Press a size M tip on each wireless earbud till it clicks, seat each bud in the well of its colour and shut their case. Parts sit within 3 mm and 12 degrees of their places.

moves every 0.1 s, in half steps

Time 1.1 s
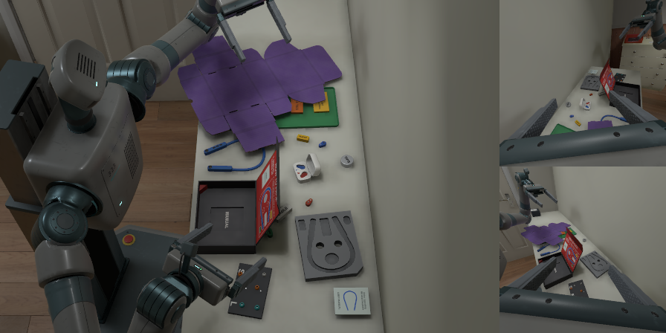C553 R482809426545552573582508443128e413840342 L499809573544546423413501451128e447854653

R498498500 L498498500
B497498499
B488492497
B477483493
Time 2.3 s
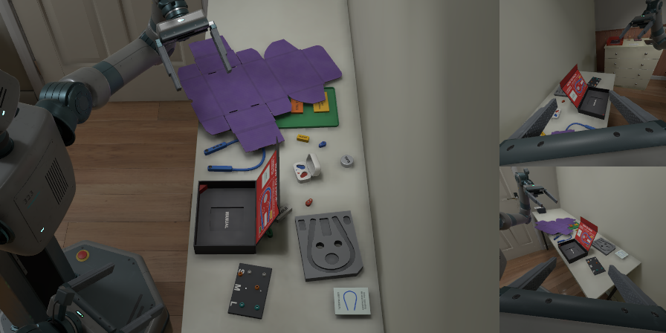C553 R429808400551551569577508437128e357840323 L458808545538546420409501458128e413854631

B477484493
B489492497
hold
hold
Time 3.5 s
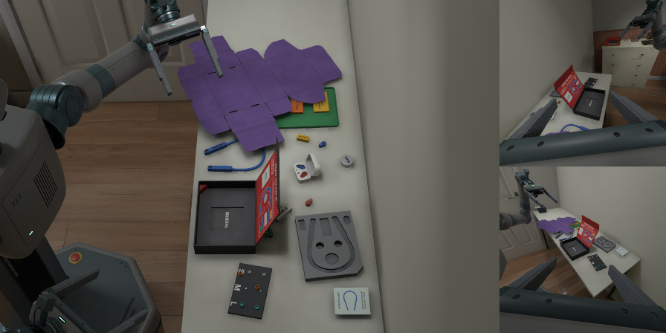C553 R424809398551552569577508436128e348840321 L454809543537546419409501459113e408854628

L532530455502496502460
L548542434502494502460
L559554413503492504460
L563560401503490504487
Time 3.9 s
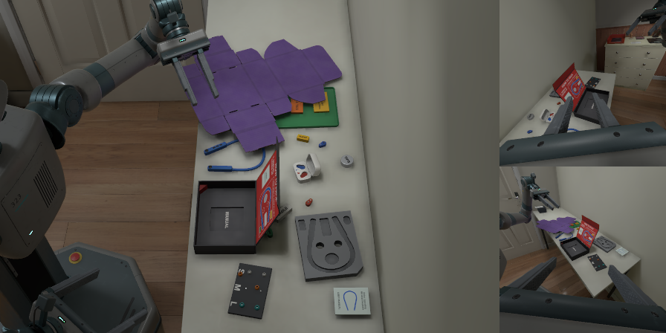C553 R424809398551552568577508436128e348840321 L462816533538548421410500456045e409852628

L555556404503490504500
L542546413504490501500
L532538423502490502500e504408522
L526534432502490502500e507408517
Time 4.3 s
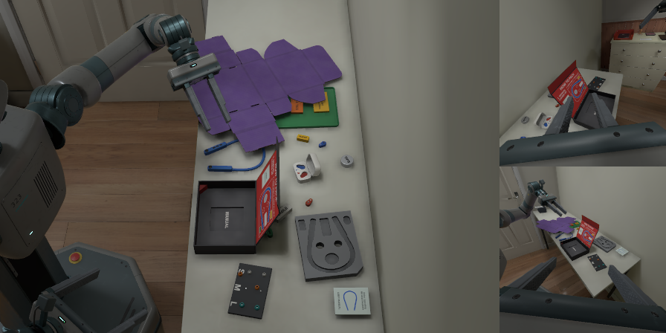C553 R424809398551552568577508436128e348840321 L469823519541551424412499452045e410842630

L523532439502492502500e529446494
L519530441502492502500e559502466
L517526442502492502500
L517526438503492504500
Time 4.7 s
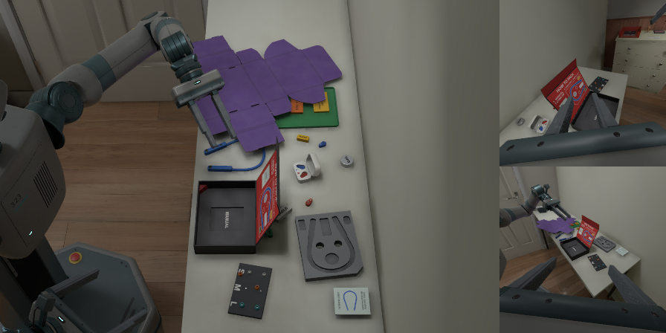C553 R424809398551552568577508436128e347840321 L473828510544552427415499448045e416837628

L518532421505488505500
L521542398505484507500
L522550378507480507500
L522554368509478506500
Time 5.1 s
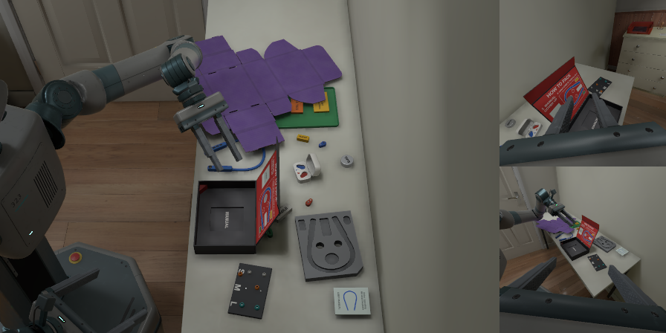C553 R424809398551552568577508436128e348840321 L476835495548556432419497441045e434846612

L517556364509476506500
L515558365510474508500
L513560367510474508500
L514564369510472510500
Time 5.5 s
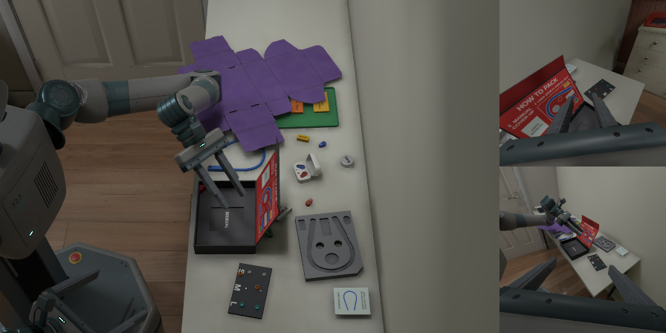C553 R424809398551552568577508436128e347840321 L479845474553562442428497431045e452853583

L514570371512472510500
L515576375512470510500e546508336
L518582381512472510500e540478366
L524588390512470510500e535460385
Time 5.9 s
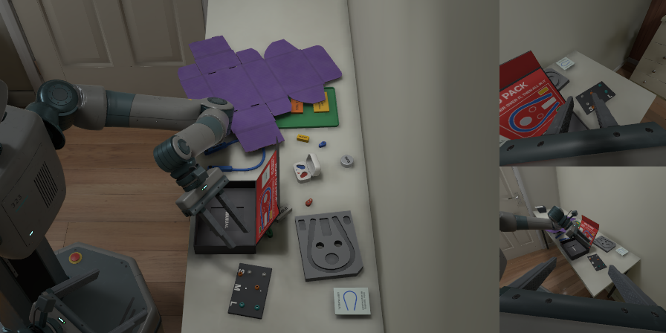C553 R424809398551552569577508436128e347840321 L481855457557568453438498422045e461855557

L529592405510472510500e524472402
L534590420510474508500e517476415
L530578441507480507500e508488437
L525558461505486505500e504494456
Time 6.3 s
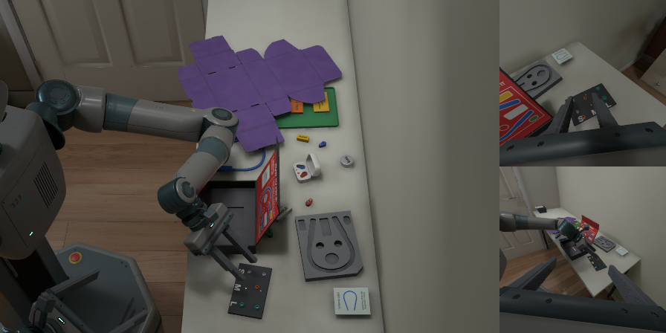C553 R424809398551552569577508436128e347840321 L487870442559573467451500413045e464851542

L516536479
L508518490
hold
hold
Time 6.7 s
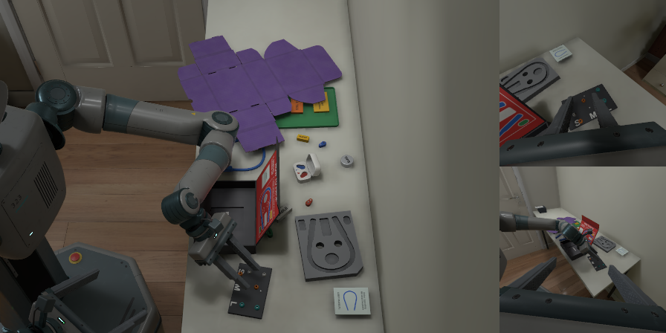C553 R424809398551552569577508436128e347840321 L488874439559574469453500412045e464851539

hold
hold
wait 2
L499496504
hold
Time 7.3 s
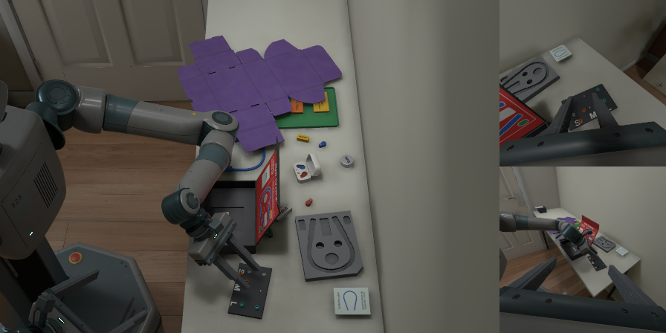C553 R424809398551552569577508436128e347840321 L488874439559574468453500412045e464851539

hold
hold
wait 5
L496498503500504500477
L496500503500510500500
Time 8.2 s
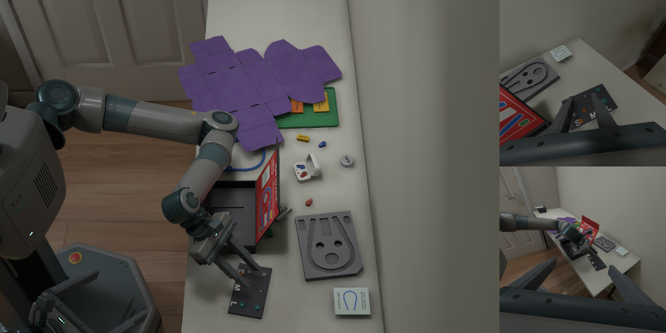C553 R424809398551552569577508436128e347840321 L488874440559574468452500412028e464851540

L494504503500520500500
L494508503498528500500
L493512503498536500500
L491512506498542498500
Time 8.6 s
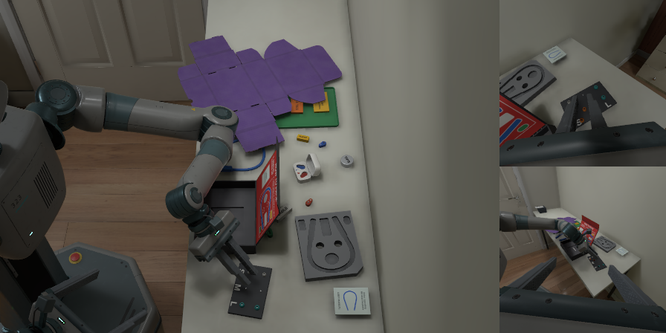C553 R424809398551552569577508436128e347840321 L488875440555574461442500419022e464851545

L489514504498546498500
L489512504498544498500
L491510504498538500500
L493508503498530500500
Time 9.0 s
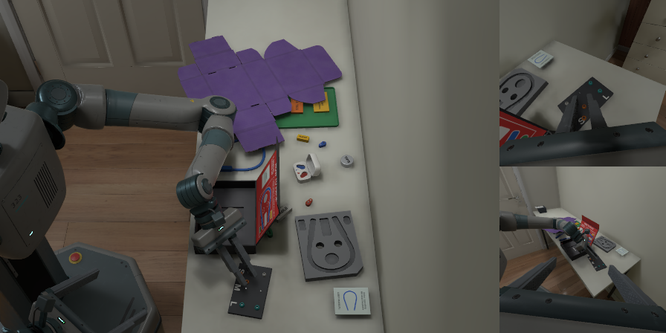C553 R424809398551552569577508436128e347840321 L486877440545573449425500434022e462852555

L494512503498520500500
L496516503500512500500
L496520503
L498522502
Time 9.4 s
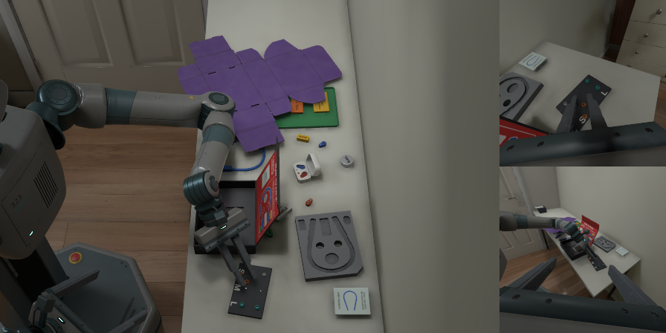C553 R424809398551552569577508436128e347840321 L486879440540573445419500441022e461853559

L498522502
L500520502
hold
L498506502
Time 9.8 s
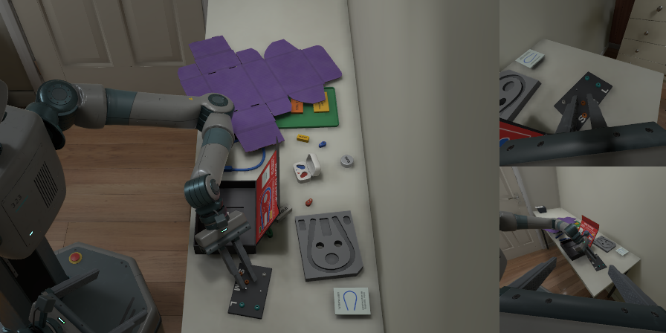C553 R424809398551552569577508436128e347840321 L486882440540573445419500441022e461855559

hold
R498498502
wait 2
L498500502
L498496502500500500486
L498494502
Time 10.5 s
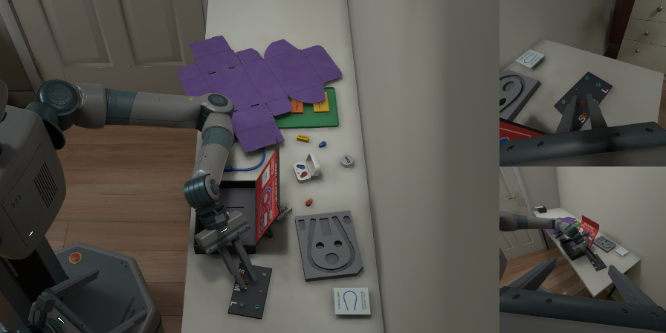C553 R424809398551552569577508436128e347840321 L486882440540573445419500441017e461855559

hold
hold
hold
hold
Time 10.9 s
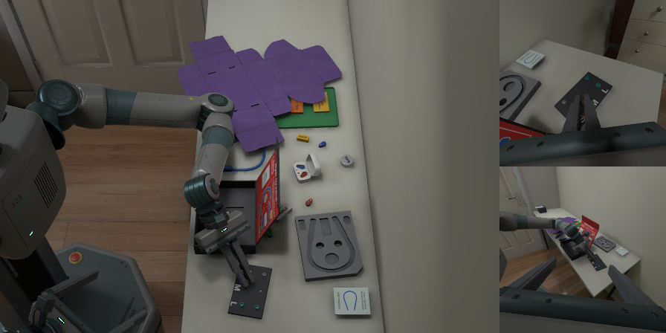C553 R424809398551552569577508436128e347840321 L486882440540573445419500441009e461855559

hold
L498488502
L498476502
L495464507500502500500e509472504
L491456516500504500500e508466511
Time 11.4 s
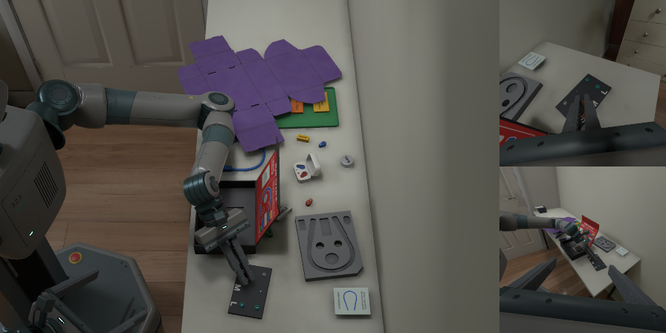C553 R424809398551552569577508436128e347840321 L486880440540573445419500441009e461853559

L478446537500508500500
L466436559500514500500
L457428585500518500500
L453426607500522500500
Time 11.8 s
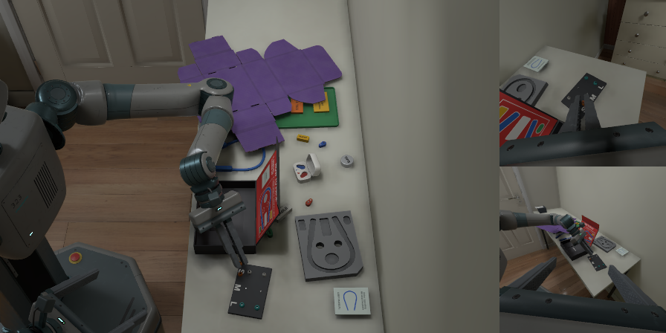C553 R424809398551552569577508436128e347840321 L481869449536573442415500447009e461847567

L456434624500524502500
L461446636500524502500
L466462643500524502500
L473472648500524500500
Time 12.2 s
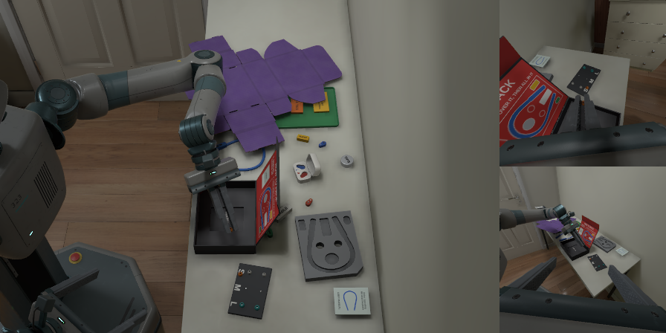C553 R424808398551552569577508436128e347840321 L475861469528573438409500458009e454840588

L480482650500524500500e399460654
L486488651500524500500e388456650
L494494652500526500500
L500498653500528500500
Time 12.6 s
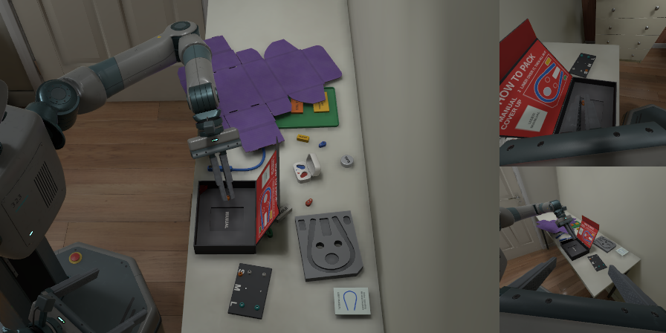C553 R424808398551552569577508436128e347840321 L473860493520574435405500470009e438833612

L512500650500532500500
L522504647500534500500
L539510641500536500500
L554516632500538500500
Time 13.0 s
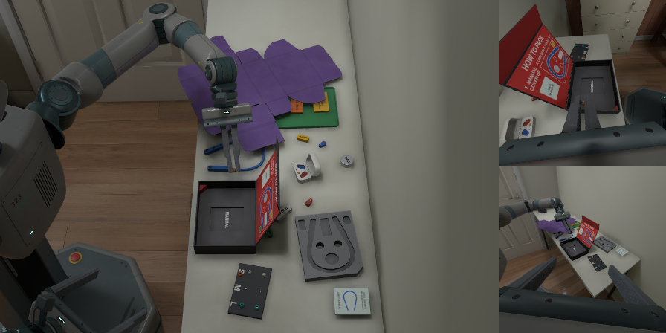C553 R424808398551552569577508436128e347840321 L478861515508574433401500487009e422828626

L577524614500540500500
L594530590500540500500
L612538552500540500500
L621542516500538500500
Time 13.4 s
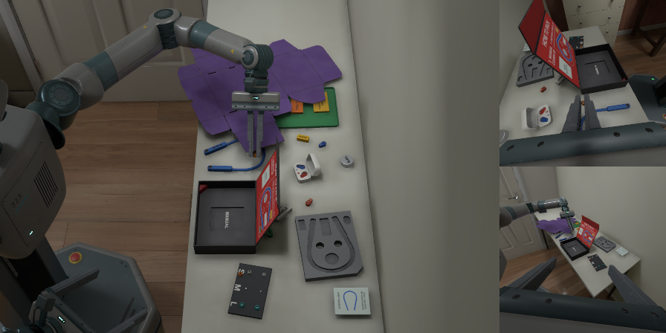C553 R424808398551552568577508436128e347840321 L490865528496573432400499506009e425831623

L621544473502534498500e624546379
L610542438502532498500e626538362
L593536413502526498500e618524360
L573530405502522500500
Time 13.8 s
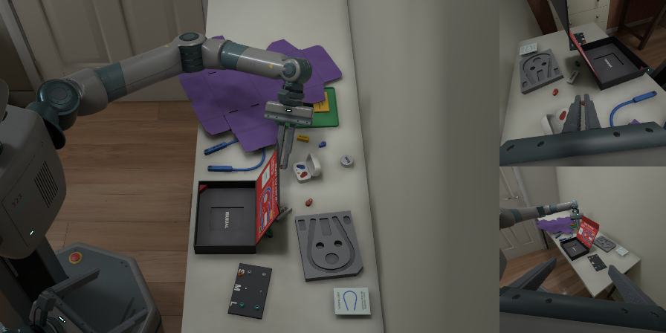C553 R424809398551552568577508436128e347840321 L509872521482572433403499525009e443838605

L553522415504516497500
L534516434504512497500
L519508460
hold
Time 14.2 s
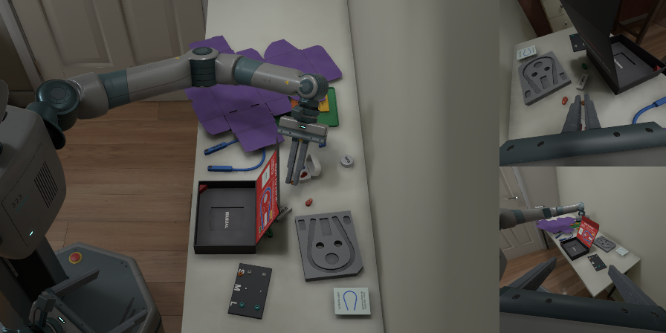C553 R424809398551552569577508436128e347840321 L515875511478573435405499531009e453839591

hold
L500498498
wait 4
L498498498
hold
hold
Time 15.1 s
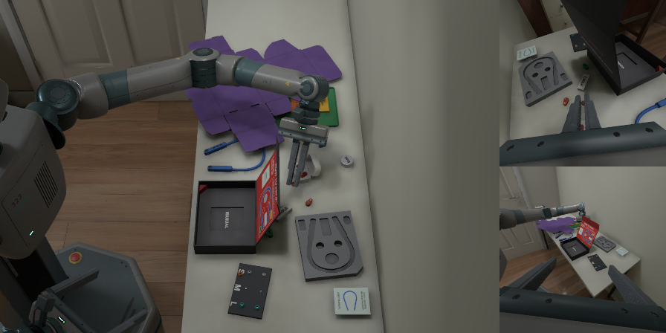C553 R424808398551552569577508436128e347840321 L515875510479573436405500531009e453839590

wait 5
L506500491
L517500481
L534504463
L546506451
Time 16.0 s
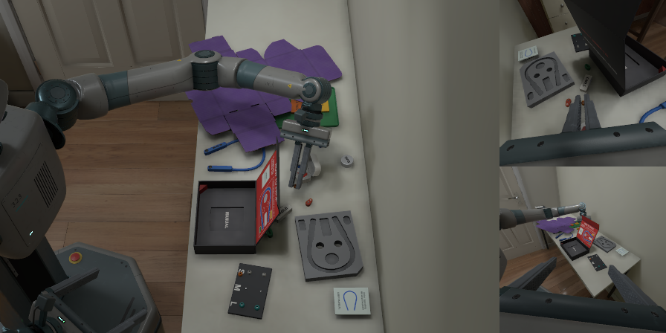C553 R424808398551552569577508436128e347840321 L517875509479573435405500531009e455839586

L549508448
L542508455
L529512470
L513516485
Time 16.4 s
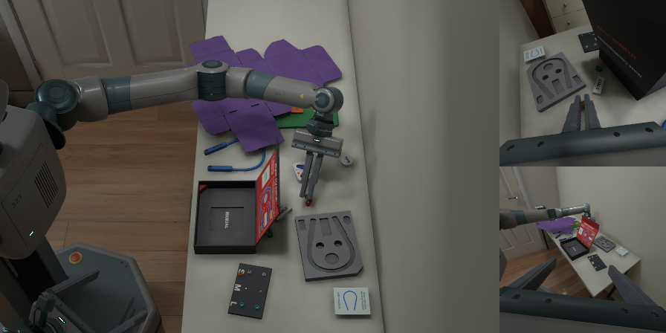C553 R424809398551552569577508436128e347840321 L524877501478573435405499531009e460838575

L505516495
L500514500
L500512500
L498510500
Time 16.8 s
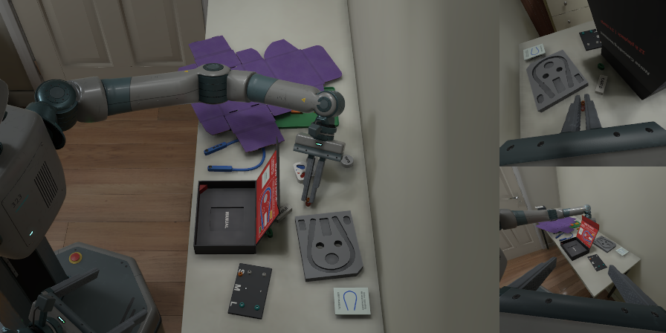C553 R424808398551552569577508436128e347840321 L526880500479573436405500531010e461839574

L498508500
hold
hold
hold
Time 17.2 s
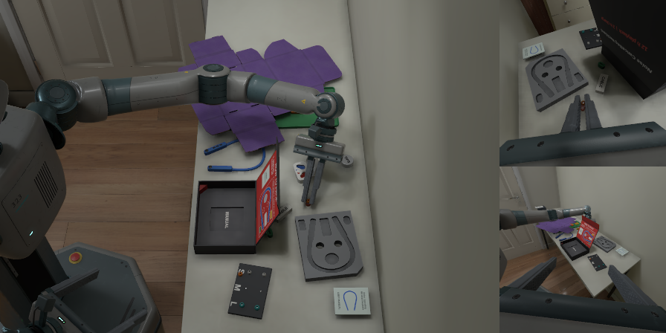C553 R424808398551552569577508436128e347840321 L526881500479573436405500531011e460840574

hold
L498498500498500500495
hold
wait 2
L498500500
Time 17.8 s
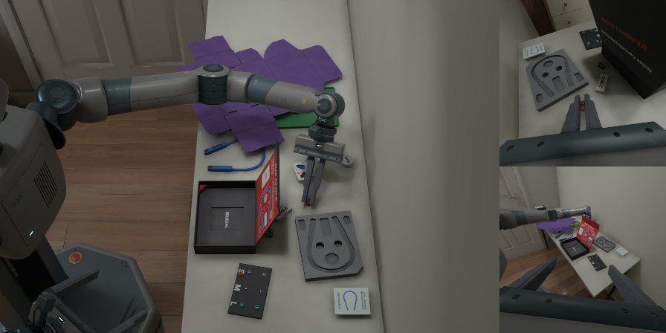C553 R424808398551552569577508436128e347840321 L526881500479573435405500531010e460840574

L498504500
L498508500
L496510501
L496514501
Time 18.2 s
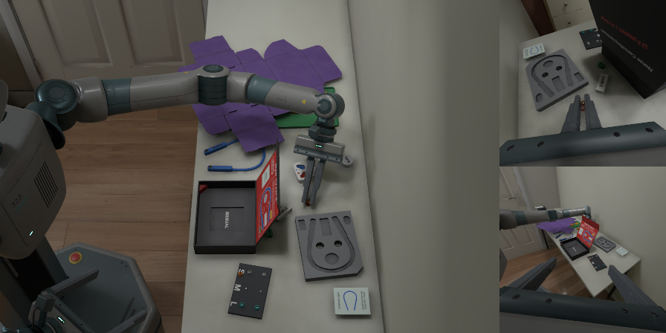C553 R424808398551552569577508436128e347840321 L526881500479573435405500531010e460840574

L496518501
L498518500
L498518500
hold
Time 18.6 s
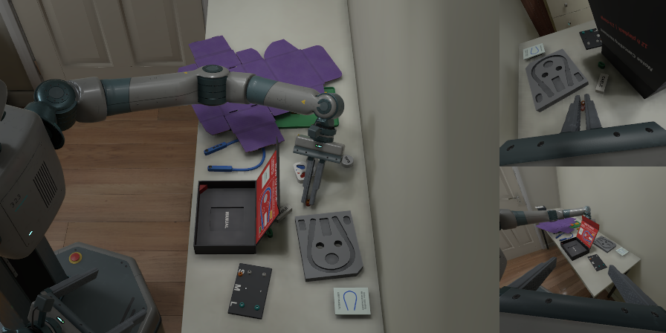C553 R423808398551552569577508436128e347840321 L526882500479572434405501531010e460841574

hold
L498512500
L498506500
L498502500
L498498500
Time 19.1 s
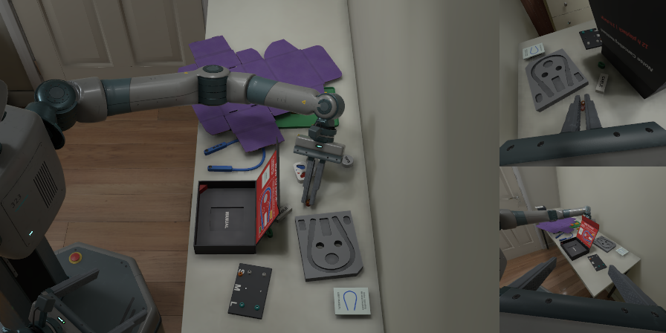C553 R424809398551552569577508436128e347840321 L526882500479573435405500531010e461840574

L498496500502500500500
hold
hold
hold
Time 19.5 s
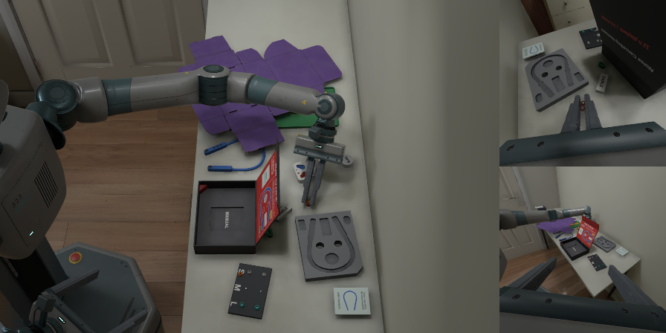C553 R424808398551552569577508436128e347840321 L526881500479573435405500531010e461840574

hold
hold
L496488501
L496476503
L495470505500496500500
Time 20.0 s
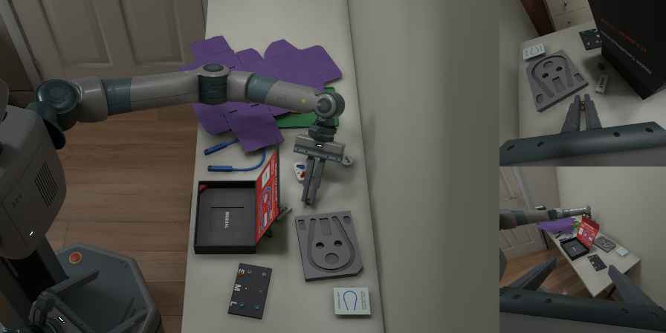C553 R424808398551552569577508436128e347840321 L526880500479573435405500531010e461840574

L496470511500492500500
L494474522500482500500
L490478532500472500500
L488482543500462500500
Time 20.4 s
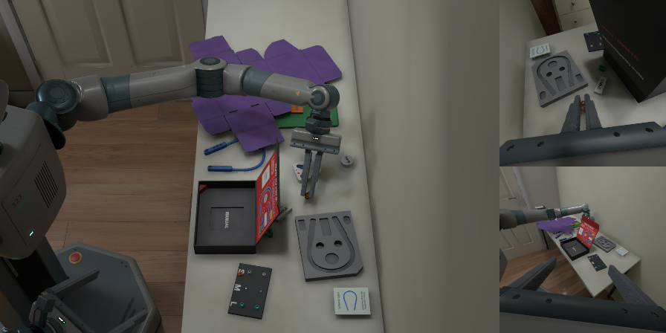C553 R424809398551552569577508436128e347840321 L525876503485574434402500522010e458839580

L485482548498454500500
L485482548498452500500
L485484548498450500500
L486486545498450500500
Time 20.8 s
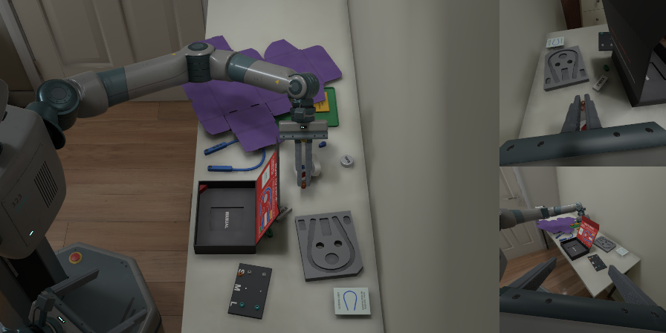C553 R424808398551552569577508436128e347840321 L523874510503574432400500496010e449840596

L486488545498450500500
L486488543500450500500
L486490543500452500500
L486490543500452500500
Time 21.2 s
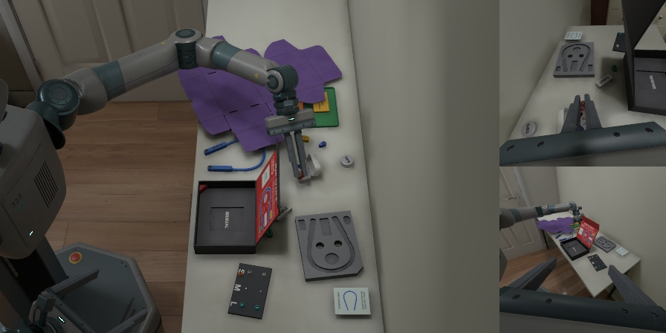C553 R424808398551552569577508436128e347840321 L522873516518573435404500473010e440838608

L486494543500452500500
L488494543498450500500
L487496541498450500500
L487498541500450500500
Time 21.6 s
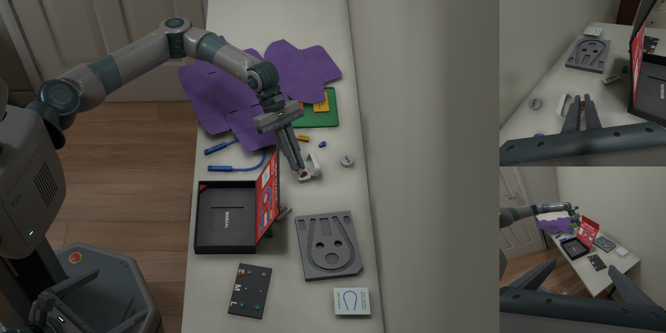C553 R424808398551552569577508436128e347840321 L520872523535573442414500449010e432835617

L485500541500450500500
L487500541500450498500
L487504541500450500500
L487504539500450500500
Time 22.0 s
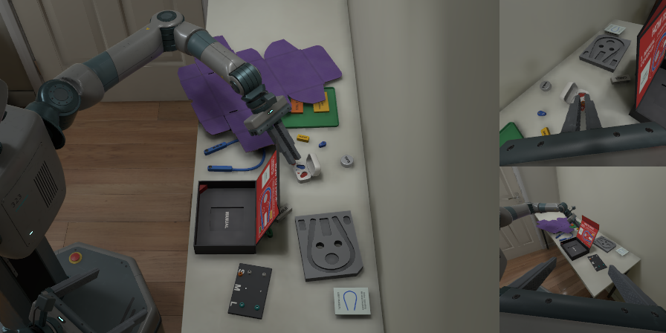C553 R424808398551552569577508436128e347840321 L518873530551573454433500426010e426832622

L487508539500450500500
L489508537500450500500
L488508535500450500500
L490508532500450500500e507502495
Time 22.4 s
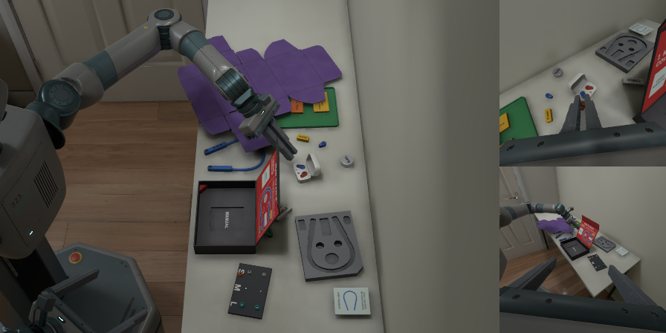C553 R424808398551552569577508436128e347840321 L516874535559573467452500412010e424832624

L490510532500448500500
L491510530500448498500
L491510528500448498500
L491508528500450498500
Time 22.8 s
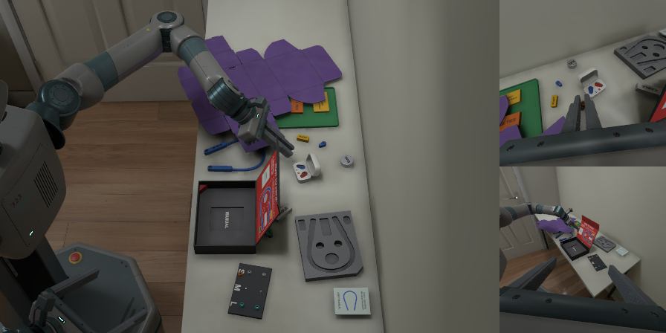C553 R424808398551552569577508436128e347840321 L515876540567573487480500402010e426833622

L491508526500450500500
L490508524500454500500
L492508520502460500500
L493508516502472500500
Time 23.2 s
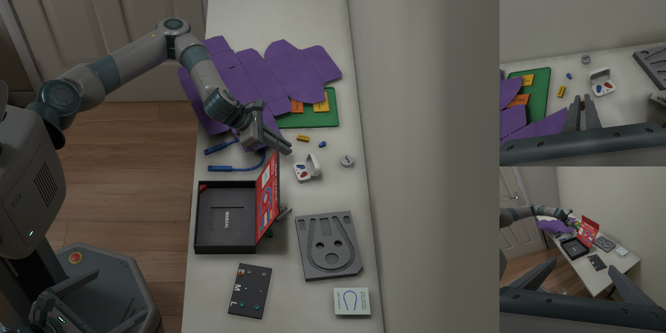C553 R424808398551552569577508436128e347840321 L514877544568573501502500400010e430836618

L496508509502482500500
L497510507500490500500
L496514503
L498516502
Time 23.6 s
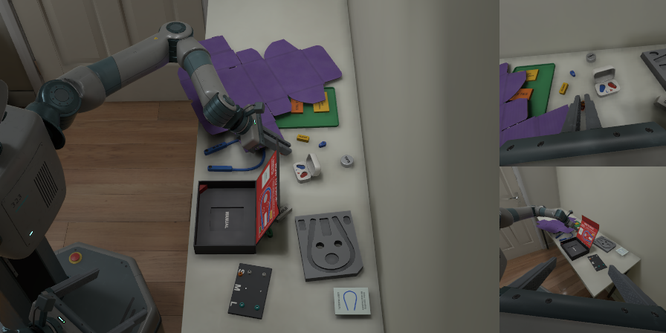C553 R424808398551552569577508436128e347840321 L514880545568573507510500401010e431838617

L498516500
L498510500
hold
hold
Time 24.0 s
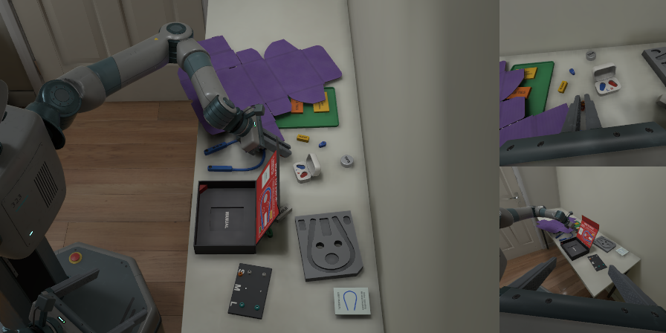C553 R424808398551552569577508436128e347840321 L514882545568573507510500401010e431839617

hold
L498498500500500500510
L498498500500500500508
hold
hold
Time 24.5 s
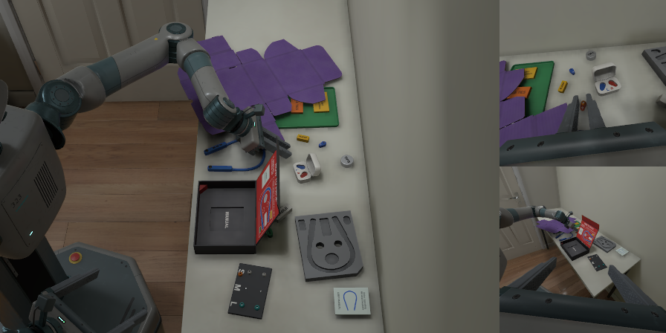C553 R424808398551552569577508436128e347840321 L514882545568573507510500401018e431839617

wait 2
L496486499
L490476500
L484464499
L475456497
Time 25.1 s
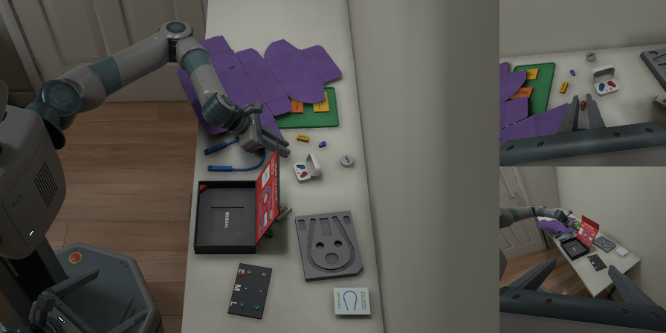C553 R424808398551552569577508436128e347840321 L512878545568573507510500401018e431838617

L458442494
L441428489500502500500
L421410480
L410398468500504498500e518466488
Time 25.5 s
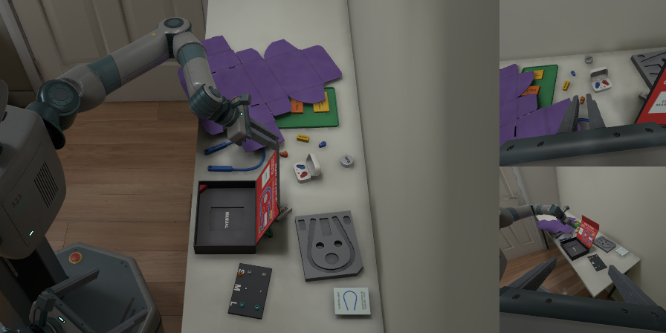C553 R424808398551552569577508436128e347840321 L504867543568573506509500400018e431835618

L409396448500504498500e541470468
L415400427500506498512e566474439
L426418400502506498500e591464411
L440438377502506498500e605448390
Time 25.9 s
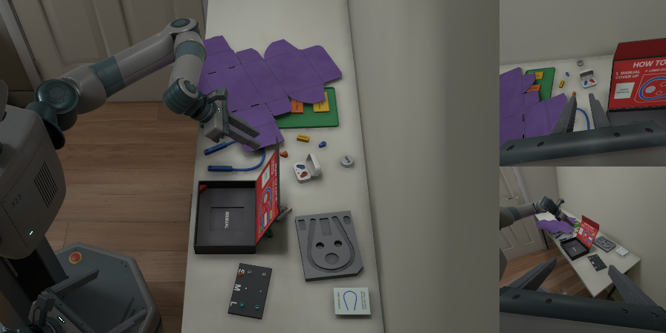C553 R424808398551552568577508436128e347840321 L491853531569572504506499400030e439831611

L455462360502506498500e608428374
Re500502500 L467480349502506498500e602420363
L475496346500506498500e591416357
L481506345500508498500e578414351
